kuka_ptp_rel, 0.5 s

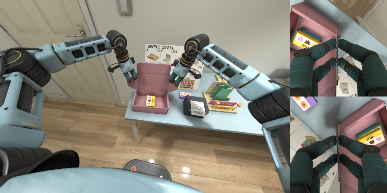R joints 84 21 -74 74 -98 92 82, 569 -64 928, 10 15 -98, -86 51 -1, 0, tips 19 -8 130, 19 5 131, -19 7 131, -19 -6 131. L joints 100 45 -97 90 -82 80 85, 546 189 927, 12 -13 -98, 76 64 0, 0, tips 19 4 130, 19 -9 130, -19 -8 130, -19 5 130. Torso joints 616. Base. Head 12 51. Camera 129 17 1310, 61 13 -78, 21 -98 0

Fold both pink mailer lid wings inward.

R: PTP_REL {A1 -0.04, A2 -0.44, A3 -0.69, A4 4.33, A5 -3.44, A6 0.64, A7 25.11}
L: PTP_REL {A1 2.75, A2 -0.78, A3 -3.01, A4 4.45, A5 -2.59, A6 -1.18, A7 26.02}
L: GRIP(0.3)
